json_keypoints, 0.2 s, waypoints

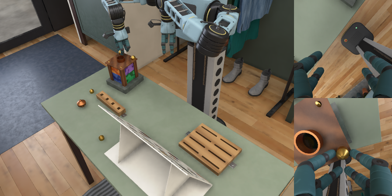R 346 -208 166, -2 0 -100, -28 -96 0, 25, tips 18 -21 131, 19 20 132, -19 10 127, -19 -8 127. L 252 52 251, 0 0 -100, -78 -63 0, 79, tips 19 48 131, 19 -48 131, -19 -48 131, -19 48 131. Base. Camera 988 817 895, -44 -59 -67, -75 66 -10
{"right": {"points": [348.6, -208.8, 286.2, 352.9, -186.6, 166.2, 340.0, -230.2, 166.3], "thumb": [18.4, -21.2, 130.9], "index": [18.6, 20.4, 131.6], "middle": [-18.6, 9.9, 127.5], "ring": [-18.6, -8.4, 127.5]}, "left": {"points": [252.4, 51.6, 371.2, 213.1, 20.8, 251.2, 290.7, 83.0, 251.1], "thumb": [19.0, 47.7, 130.8], "index": [18.6, -47.9, 131.3], "middle": [-18.6, -48.0, 131.1], "ring": [-18.6, 48.0, 130.9]}, "base": [0.0, 0.0, 0.000]}

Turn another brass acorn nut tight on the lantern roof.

{"right": {"points": [349.0, -219.1, 286.6, 337.9, -199.1, 166.6, 356.1, -241.0, 166.6], "thumb": [18.3, -20.9, 130.8], "index": [18.6, 20.2, 131.5], "middle": [-18.6, 17.9, 129.5], "ring": [-18.6, -17.3, 129.5]}, "left": {"points": [252.4, 51.5, 371.1, 213.1, 20.7, 251.2, 290.8, 83.0, 251.1], "thumb": [18.9, 48.0, 130.8], "index": [18.6, -47.6, 131.0], "middle": [-18.6, -48.6, 130.9], "ring": [-18.6, 48.6, 130.6]}, "base": [-0.1, 0.1, 0.000]}
